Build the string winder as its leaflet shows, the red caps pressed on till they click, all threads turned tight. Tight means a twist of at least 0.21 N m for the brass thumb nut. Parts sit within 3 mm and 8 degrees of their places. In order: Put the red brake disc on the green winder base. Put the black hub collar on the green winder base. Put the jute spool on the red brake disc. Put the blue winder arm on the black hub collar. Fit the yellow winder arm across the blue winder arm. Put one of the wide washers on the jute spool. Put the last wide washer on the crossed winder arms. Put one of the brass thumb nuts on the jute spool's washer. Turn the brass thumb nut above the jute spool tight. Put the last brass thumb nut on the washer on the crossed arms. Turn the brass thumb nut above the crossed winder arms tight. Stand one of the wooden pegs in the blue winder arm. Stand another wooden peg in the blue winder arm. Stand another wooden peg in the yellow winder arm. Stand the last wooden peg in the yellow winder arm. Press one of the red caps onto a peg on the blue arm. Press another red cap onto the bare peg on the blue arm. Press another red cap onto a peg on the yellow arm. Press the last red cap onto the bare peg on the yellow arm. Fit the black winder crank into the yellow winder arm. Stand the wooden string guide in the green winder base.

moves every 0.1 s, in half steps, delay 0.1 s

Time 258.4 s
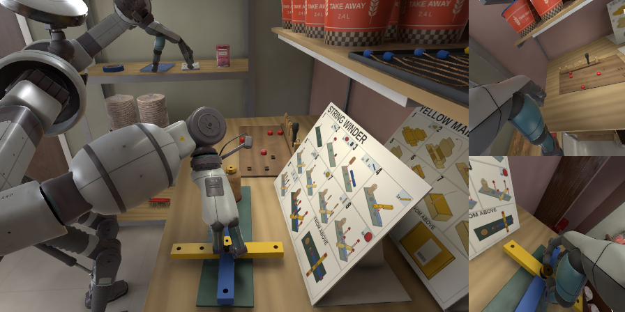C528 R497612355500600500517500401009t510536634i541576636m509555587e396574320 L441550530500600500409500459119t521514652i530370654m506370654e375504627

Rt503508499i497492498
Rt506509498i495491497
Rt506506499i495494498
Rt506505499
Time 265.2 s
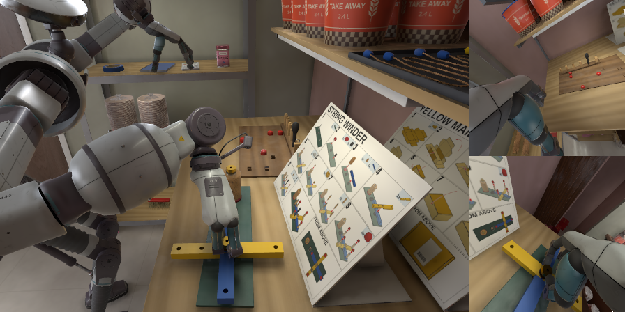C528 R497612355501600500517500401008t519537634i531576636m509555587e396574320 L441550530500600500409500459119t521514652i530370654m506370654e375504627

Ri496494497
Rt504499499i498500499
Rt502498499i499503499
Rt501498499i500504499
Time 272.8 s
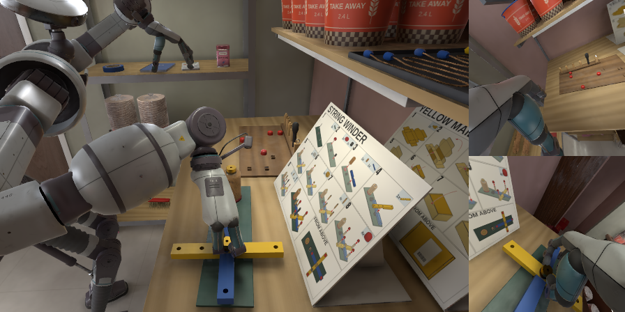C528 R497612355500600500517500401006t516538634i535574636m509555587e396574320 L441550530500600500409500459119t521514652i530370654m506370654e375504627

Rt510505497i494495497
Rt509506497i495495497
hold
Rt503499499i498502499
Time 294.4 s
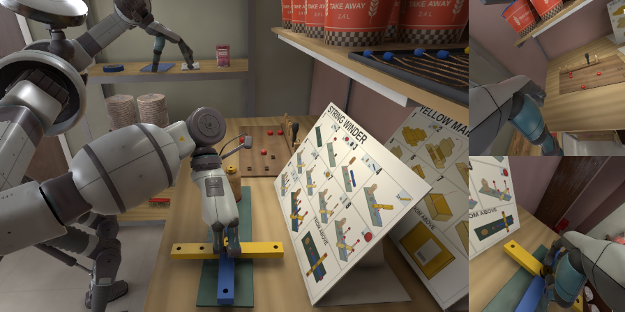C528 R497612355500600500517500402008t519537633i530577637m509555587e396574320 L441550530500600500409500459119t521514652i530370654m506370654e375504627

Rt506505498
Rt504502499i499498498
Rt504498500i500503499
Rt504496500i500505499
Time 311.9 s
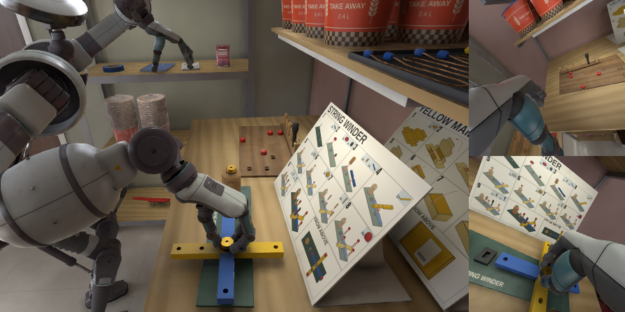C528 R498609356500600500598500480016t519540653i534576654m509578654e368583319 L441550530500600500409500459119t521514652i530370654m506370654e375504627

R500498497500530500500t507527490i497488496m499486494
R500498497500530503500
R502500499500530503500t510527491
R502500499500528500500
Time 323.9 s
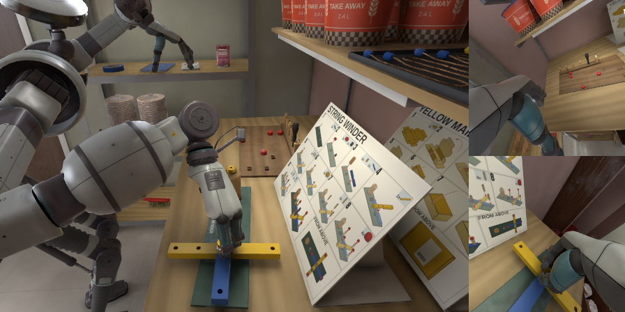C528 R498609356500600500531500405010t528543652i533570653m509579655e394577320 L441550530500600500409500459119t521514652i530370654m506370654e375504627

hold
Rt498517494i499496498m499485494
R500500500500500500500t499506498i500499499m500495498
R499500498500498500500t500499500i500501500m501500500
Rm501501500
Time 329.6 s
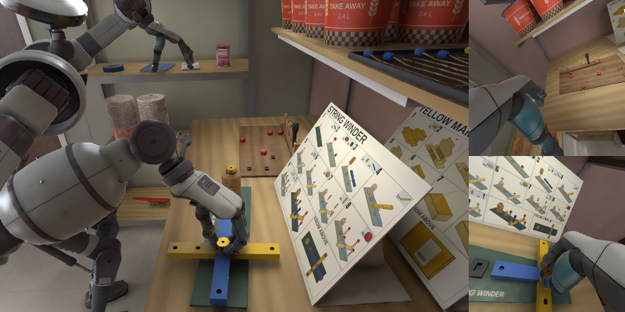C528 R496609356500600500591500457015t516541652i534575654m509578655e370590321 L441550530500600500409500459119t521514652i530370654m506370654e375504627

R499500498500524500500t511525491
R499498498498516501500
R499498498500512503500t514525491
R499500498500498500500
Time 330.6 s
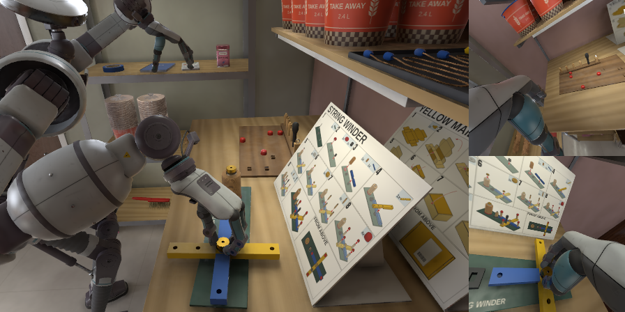C528 R496609356501600500587499450015t516540652i534574654m509578655e372589321 L441550530500600500409500459119t521514652i530370654m506370654e375504627

Rt499500500i500501500m500501500
R500496500t500499500
Ri500501500
R498496501t501499500m500501500
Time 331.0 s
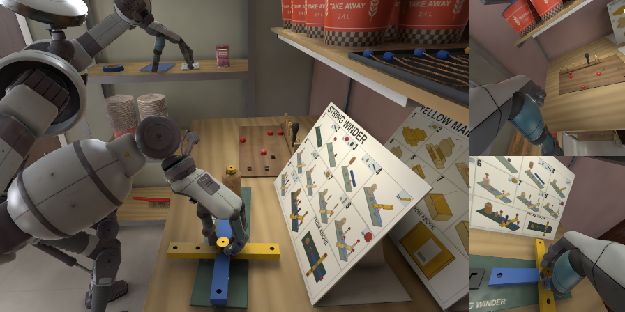C528 R496609356501600500586500449019t514538652i535577655m509580655e372589321 L441550530500600500409500459119t521514652i530370654m506370654e375504627

R497494500t501497500i500503500m500503500
R500488500t503492500i499508500m500507499
R500480503t504493501i499509500
R500468510500496500500t505495501m500503500
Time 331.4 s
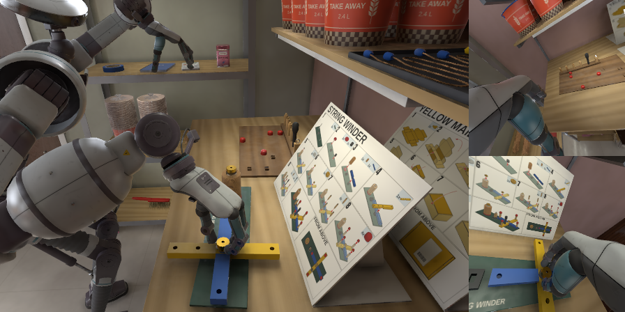C528 R496607356501600500586499449029t517534652i534582655m509585655e373589321 L441550530500600500409500459119t521514652i530370654m506370654e375504627

R503458523500490500500i499502500m500499500
R504456545500482500500i500499500
R506458566500474500500e529480495
R506468586500466500500i500499500e535476496
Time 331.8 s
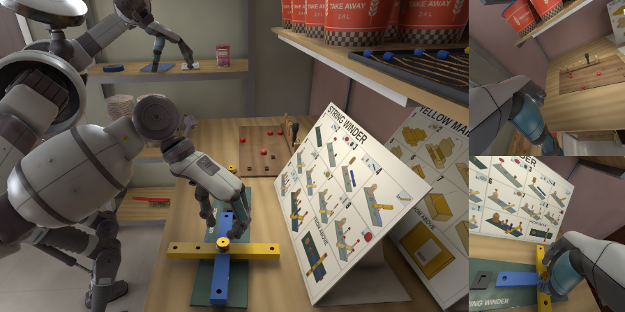C528 R496598363501600500591499458035t521530653i534586655m509585655e378586320 L441550530500600500409500459119t521514652i530370654m506370654e375504627

R506476596500462500500e539476498
R505478602500458500500e543474500
R507478601503458500500
R507476601503458500500
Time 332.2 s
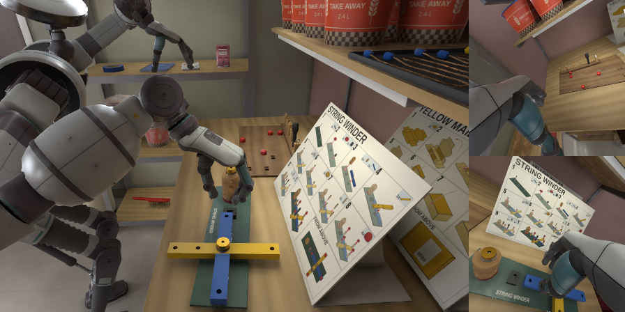C528 R497593384501600499599499485034t521530653i534585655m509585655e387580320 L441550530500600500409500459119t521514652i530370654m506370654e375504627

R506474596502460499500
R505478589502464499500
R505488579501470502500
R503500563501476502500
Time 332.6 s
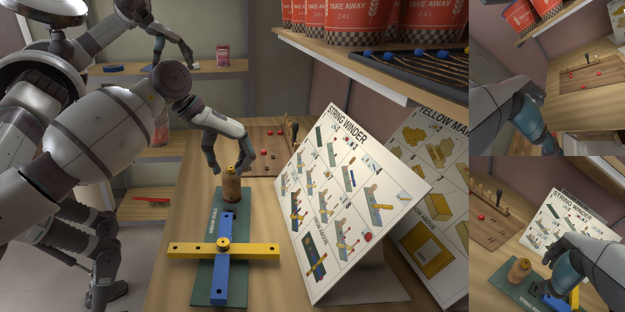C528 R498588403501600500599499512034t521530653i534585655m509585655e398573321 L441550530500600500409500459119t521514652i530370654m506370654e375504627

R501510547503482500500
R499514528503488500500
R499512516502494499500
hold
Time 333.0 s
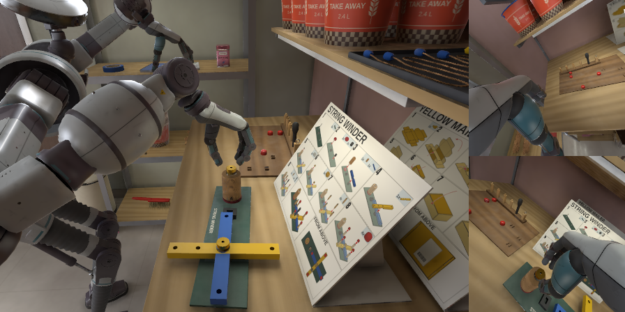C528 R498590412500600500597500524034t521530653i534585655m509585655e401571321 L441550530500600500409500459119t521514652i530370654m506370654e375504627

R500502503
hold
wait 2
R502508499
R503514500
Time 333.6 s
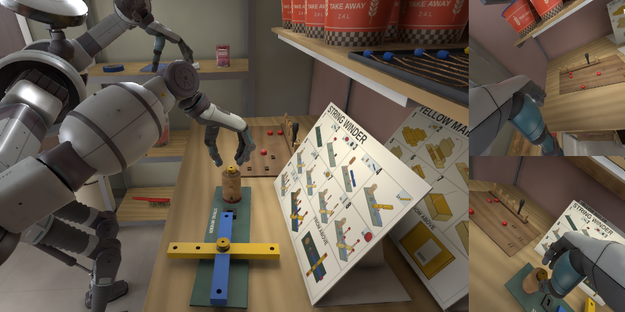C528 R498591413501600501597499524034t521530653i534585655m509585655e401572321 L441550530500600500409500459119t521514652i530370654m506370654e375504627

R503522500e492498496
R500526500e490500497
R500522500e493500498
R500512500
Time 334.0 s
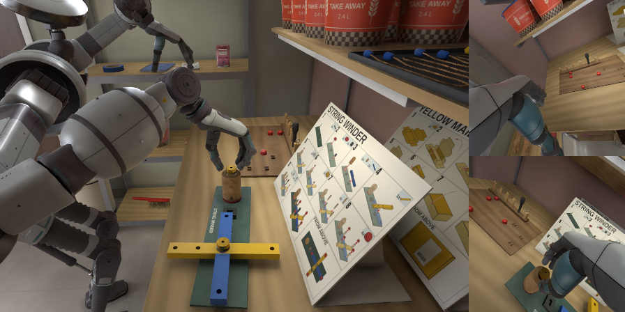C528 R499595413500600501597499524034t521530653i534585655m509585655e400571321 L441550530500600500409500459119t521514652i530370654m506370654e375504627

hold
hold
hold
Rt501504500i500497500m500496500
Rt501505500i500495500m500495500
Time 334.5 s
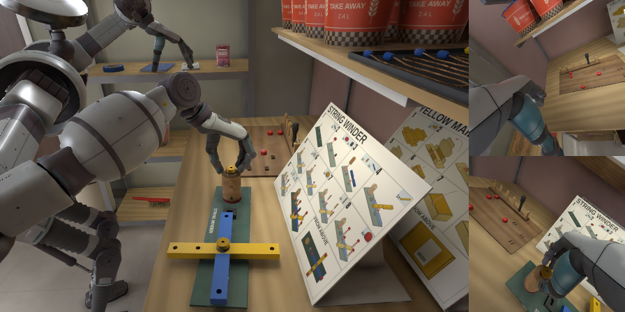C528 R499596413501600501597499524033t521531653i534585655m509585655e399572321 L441550530500600500409500459119t521514652i530370654m506370654e375504627

Ri500495500m500495500
Rt500504500i500495500m500495500
Rt500504500i500495500m500499500
Rt500504500i500495500
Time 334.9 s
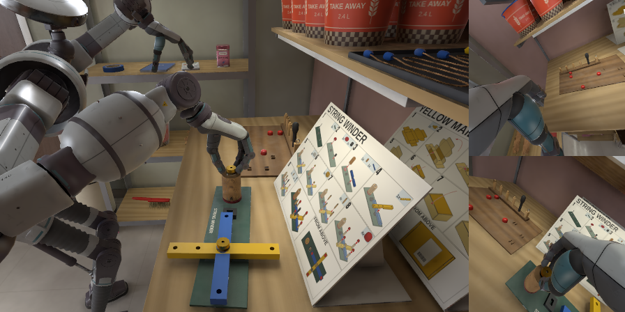C528 R499596413501600501597499524022t521537653i534579655m509580655e400571321 L441550530500600500409500459119t521514652i530370654m506370654e375504627

Rt500504500i500500499
Rt500501500i500501500
Rt501509498i499494499m499494498
Rt502518494i498488497m499489496
Ri498488496
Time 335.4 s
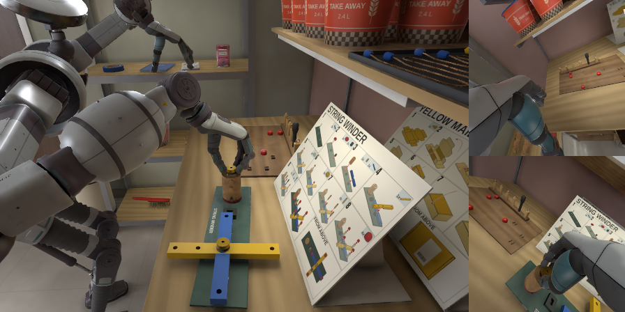C528 R499596413501600501597499524017t522540653i534577655m509579654e400572321 L441550530500600500409500459119t521514652i530370654m506370654e375504627

Rt502518494i498488496m500490496
Rt502519494m500490496
Rt502518494
R500500500
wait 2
R500500500500506500500
R500500500500516500500
R500500500500524500500
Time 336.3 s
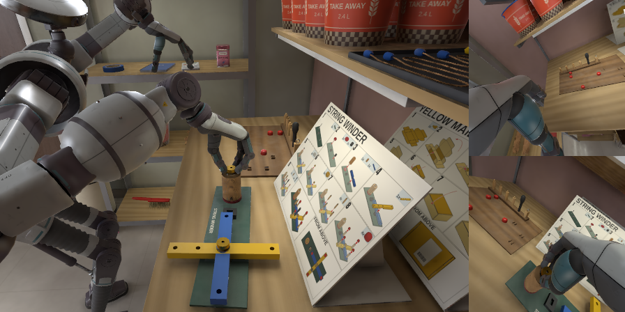C528 R499597413501600501598499521016t521540653i534576654m509578654e400571321 L441550530500600500409500459119t521514652i530370654m506370654e375504627

R500500500500528500500t503519494
R500500500500530500500t504522493i498488497m499488496
R502500499500530500500t506525492i498487496m499487495
R502500499500528500500t507526491m499486495
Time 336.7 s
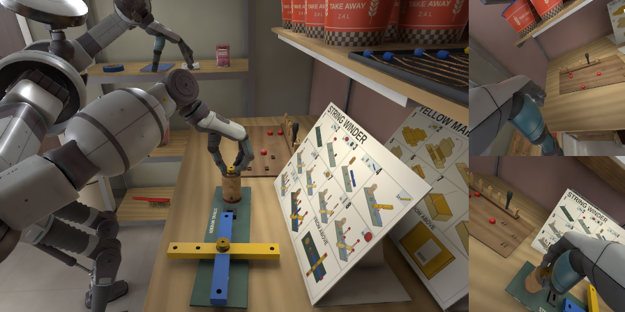C528 R499596413501600501600499501016t518540652i534575655m509579655e404568322 L441550530500600500409500459119t521514652i530370654m506370654e375504627

R502500499498528501500t508527491m499486494
R502500499498530501500
R502500499500530500500
R500500497500526500500t510527491
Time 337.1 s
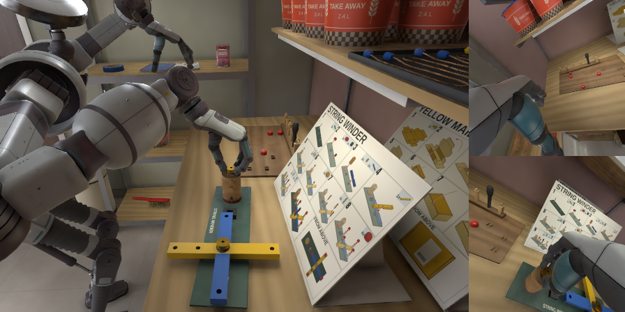C528 R499596414501600501598499481015t517540652i535574654m510579655e409564323 L441550530500600500409500459119t521514652i530370654m506370654e375504627

R500500497498518501500
R500500500498512501500
R500500500500512500500t512527491m498485494
R502500499500512500500
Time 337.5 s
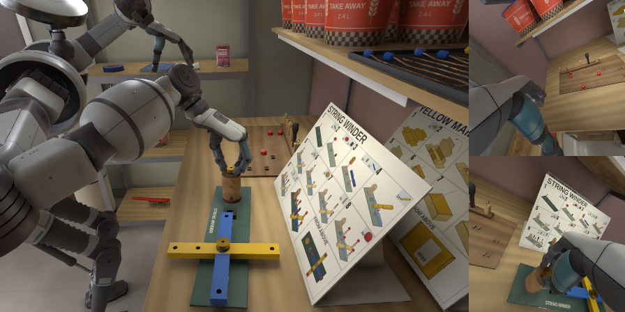C528 R499596414501600500595499470015t517540652i535574654m510579655e412562324 L441550530500600500409500459119t521514652i530370654m506370654e375504627

R500500497500510500500
R502500499500510500500
R500500500501512502500t513527490i496488495
R500500500500512503500
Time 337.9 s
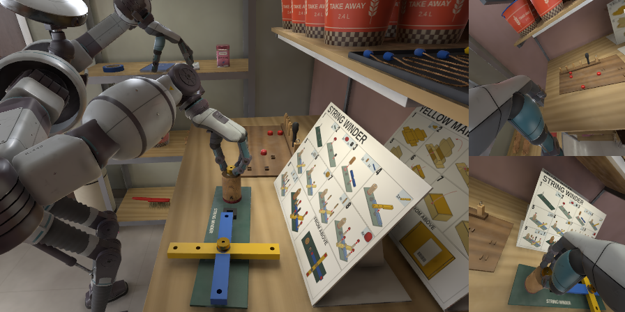C528 R499596414501600501593499463015t517540652i535574654m508579655e414560325 L441550530500600500409500459119t521514652i530370654m506370654e375504627

R499500498498512501500
R499500498500510500500
R499500498500510500500t501524491i498489496m500483493
R499500498500516500500
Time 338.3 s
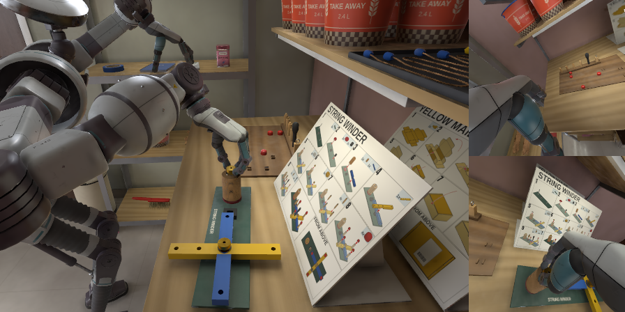C528 R499597414501600501590499457012t527543652i533572653m508579655e416558326 L441550530500600500409500459119t521514652i530370654m506370654e375504627

R500500500500522500500
R500500500501524502500
R500500500500518503500t501525491i498490497
R499500498498514501500
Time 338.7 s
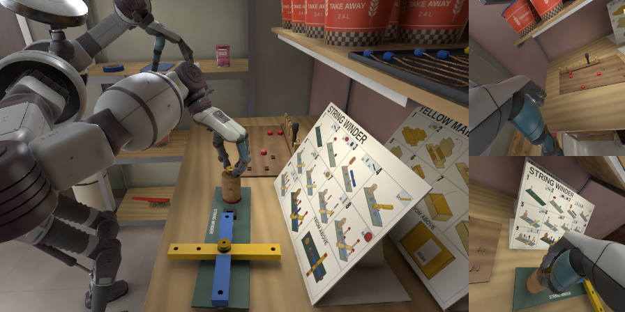C528 R500597414501600501583500444013t525542652i534571653m509580655e421554328 L441550530500600500409500459119t521514652i530370654m506370654e375504627

R499500498500512500500
R499500498500510500500
R500500500500510500500i498493497
R500500500500514500500
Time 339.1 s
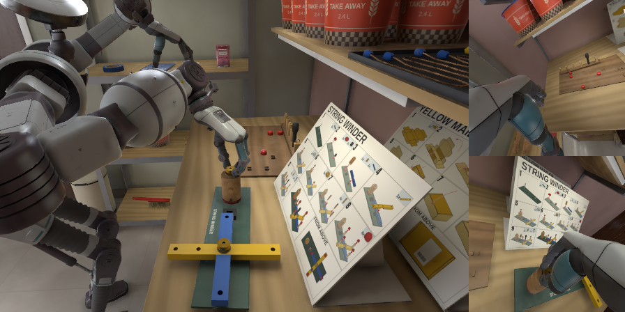C528 R500596414501600500579499439013t523542653i534570653m509580655e423552329 L441550530500600500409500459119t521514652i530370654m506370654e375504627

R500500500500522500500
R499500498500528500500
R499500498501530502500
R497500500501526502500t497520492m498479491
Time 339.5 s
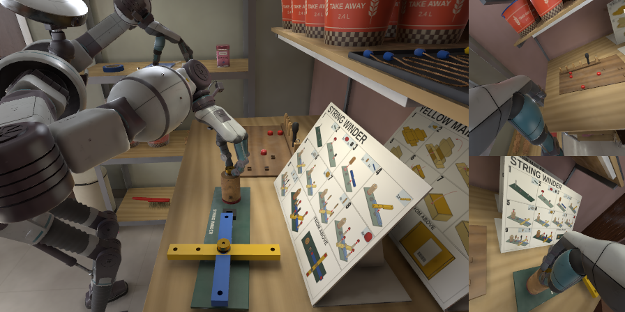C528 R500596414501600500568499427006t528547651i532567652m509580655e428547332 L441550530500600500409500459119t521514652i530370654m506370654e375504627

R497500500500518500500
R497500500500512500500t496519493i500498500
R497500500500510500500
R497500500501510502500t496520492
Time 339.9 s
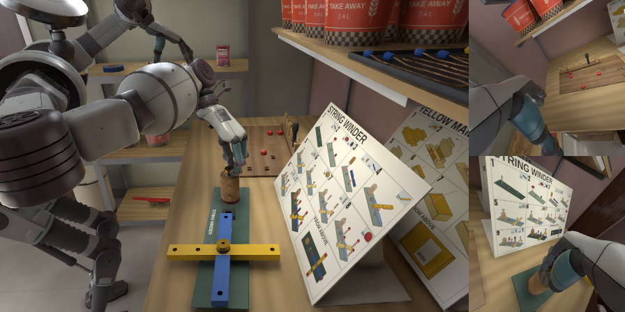C528 R500596414502600500559499419006t526546652i532565652m509581655e431544334 L441550530500600500409500459119t521514652i530370654m506370654e375504627

R497500500501512502500t497519492i499496498m499480491
R498502501498512501500
R498502501498510501500
R497500500501510502500
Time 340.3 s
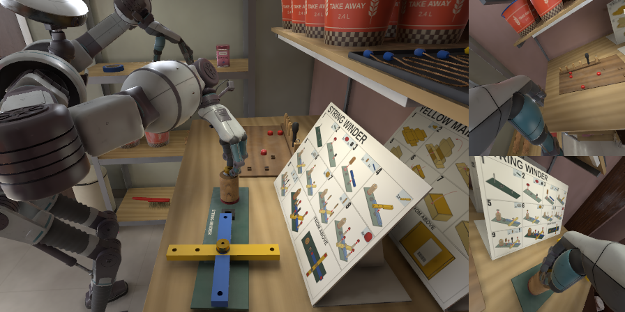C528 R500596414502600499553499415005t523546652i532562651m509581655e433542335 L441550530500600500409500459119t521514652i530370654m506370654e375504627

R499500498501510502500
R500500500500510500500
R498500501500510500500
R496500501501508502500t501519492i500497499m499484494
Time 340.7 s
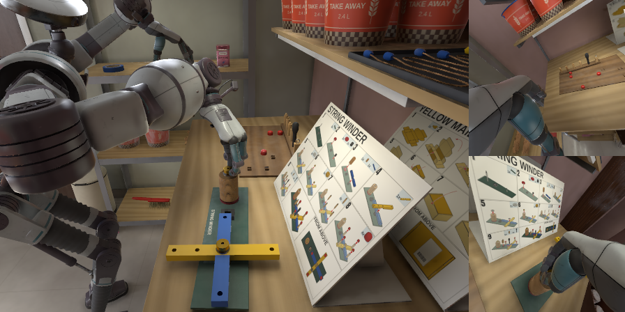C528 R501596414502600499547499412001t524550650i532564651m509578654e435541336 L441550530500600500409500459119t521514652i530370654m506370654e375504627

hold
R494498502500502500500
Rt500517493
R497500502i499495498m500486494
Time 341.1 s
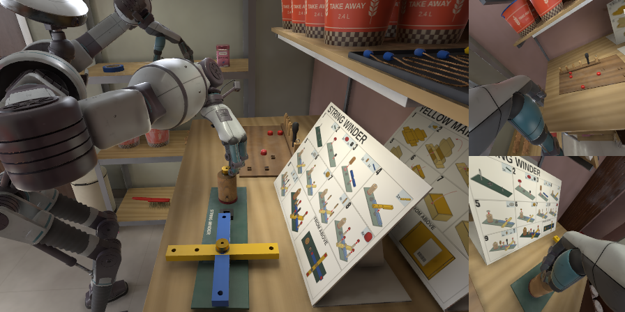C528 R500596414502600500544499410000t524551650i533564651m508576654e435541337 L441550530500600500409500459119t521514652i530370654m506370654e375504627

Rt500517493
Rt500517493i499494498
Rm499487495
R498500501500500500500t500517493
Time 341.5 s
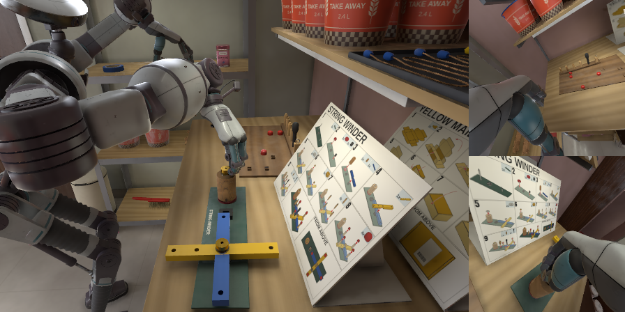C528 R501597414501600500544499410000t524553650i533565652m509573653e435541337 L441550530500600500409500459119t521514652i530370654m506370654e375504627

hold
Ri498492497
R497498502t501515494i498491497m499490496
hold
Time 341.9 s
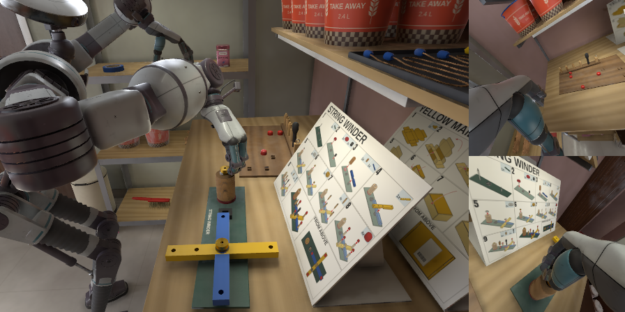C528 R501597413502600499544499410000t522556649i533567653m508568653e435541337 L441550530500600500409500459119t521514652i530370654m506370654e375504627

R496498505t501507497i499495498m500496498
R496498505501498502500t500490502i500508501m500508501
R496498505501496502500t499475504i502517502m501517502
R498500504500496500500t499473504i502518502m500518502
R500500503500496500500t498474503i500514501
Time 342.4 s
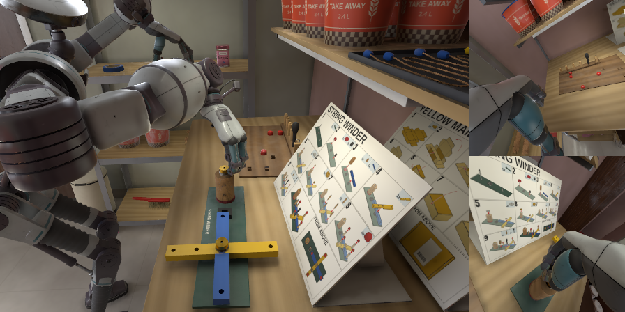C528 R500596414501600500546499411015t522543652i534578654m509579654e435541336 L441550530500600500409500459119t521514652i530370654m506370654e375504627

R500500500500496500500t499489501i499506500m500505500
R500500500500484500500t500498500
R499500498500470500500
R499500498500458500500
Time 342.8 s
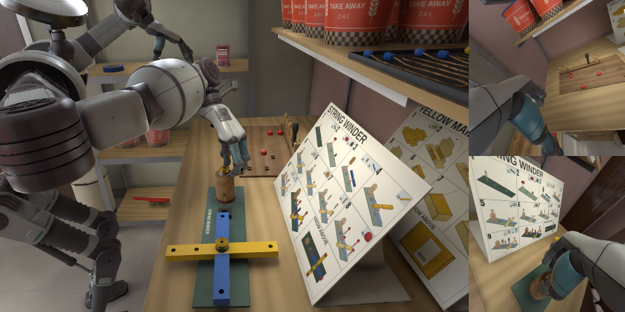C528 R500596414501600500553499415039t521527653i534587655m509587654e432543334 L441550530500600500409500459119t521514652i530370654m506370654e375504627

R499500498500448500500
R499500498502444499500
R499500498502442499500
R500500497502442499500
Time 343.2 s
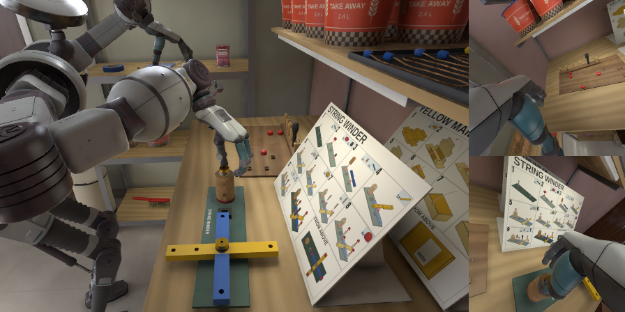C528 R500596414501600500580500441038t522528653i534587655m509587654e421554328 L441550530500600500409500459119t521514652i530370654m506370654e375504628

R500500497502442499500
R499500496502444499500t497501500
R501500494502442499500t494502500e441552482
R502502493502442499500t492502500
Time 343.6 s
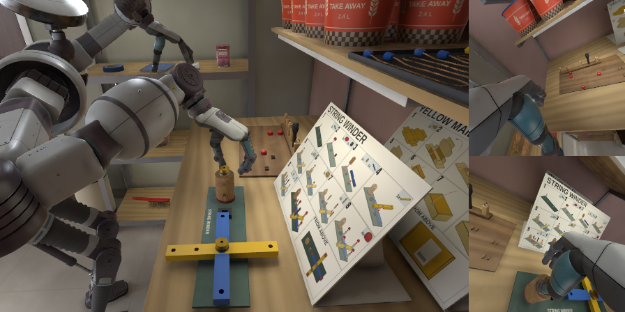C528 R500596415500600500598500479039t528528653i534587655m509587654e410565324 L441550530500600500409500459119t521514652i530370654m506370654e375504628

R501502492502442499500t489502500
R501502489502450499500t485502499
R502502486502458499500t483501499
R503502485502474499500t481500499
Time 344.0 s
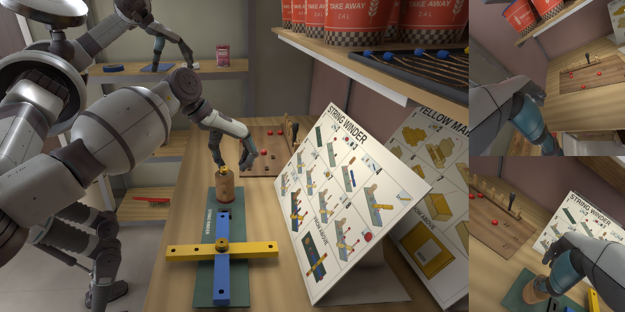C528 R500596415501600501599499516037t533530654i534587655m509587654e403572322 L440550531500600500409500459119t521514652i530370654m506370654e375504628

R505502486500488500500t479499499
Rt480499498
Rt481498498
hold
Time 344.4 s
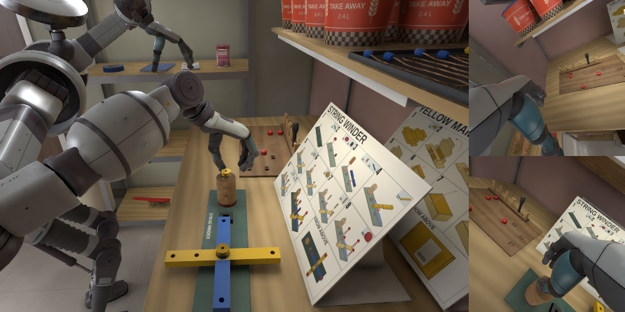C528 R500596414501600501597499524036t523531653i534587655m509587654e402573322 L441550530500600500409500459119t521514652i530370654m506370654e375504627

Rt485497498
R503500490
Rt489497499
Rt490497499
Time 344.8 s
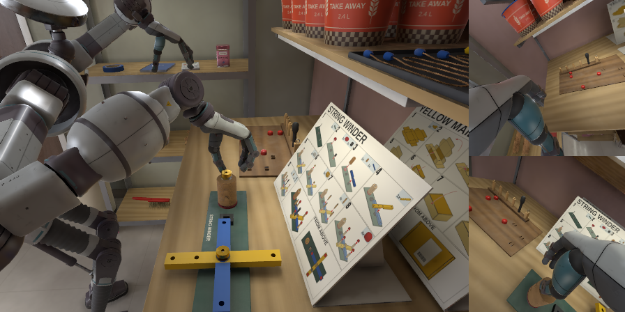C528 R500596414501600501597499524037t517530653i534587655m509587654e402573322 L441550530500600500409500459119t521514652i530370654m506370654e375504627

Rt492497499
Rt493497499
Rt494497500
Rt496498500
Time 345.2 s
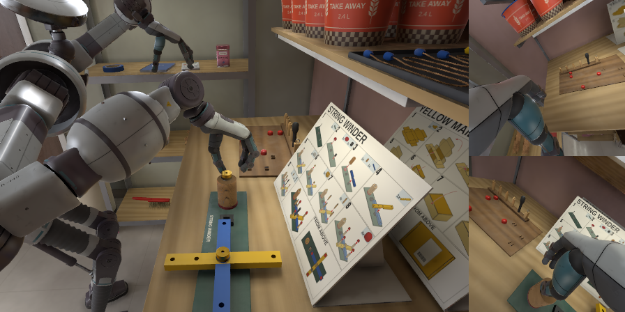C528 R500596414501600501597499524039t515527652i534587655m509587654e401573322 L441550530500600500409500459119t521514652i530370654m506370654e375504627

R501500494t502500500i500498500m500498500
R496500488t506505500i500497500
R489500479t506512499i499494499m500495499
R481502469t505519496i499492497m500493497
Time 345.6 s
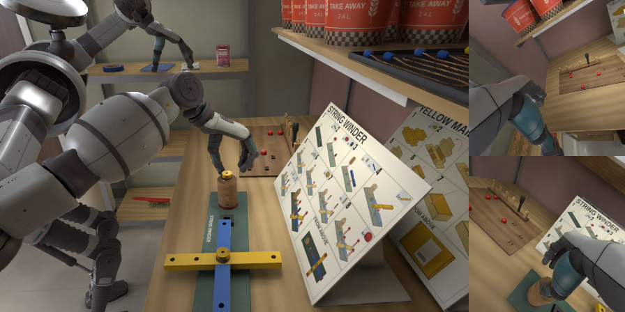C528 R500596412501600501597499524037t519528653i534585655m509586654e399575321 L441550530500600500409500459119t521514652i530370654m506370654e375504627

R482500466498500501500t502517496i499492498m500493497
R486500473t497494501i501504501m500503501
R493500480t493488503i501507502
Rt492485503
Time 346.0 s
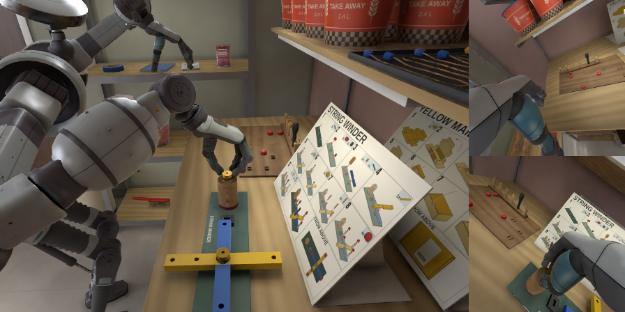C528 R496596407500600500597500524023t524538652i533581654m509583653e394580321 L440550530500600500409500459119t521514652i530370654m506370654e375504628

Rt498494501
Rt501500500
hold
Rt501502500
